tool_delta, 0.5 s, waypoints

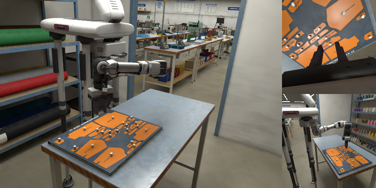R -172 458 954, -1 100 0, -82 0 -58, 34. Base. Camera 622, 2 35 94, 100 -6 0

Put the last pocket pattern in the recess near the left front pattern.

R505485491501500500500 B500500500
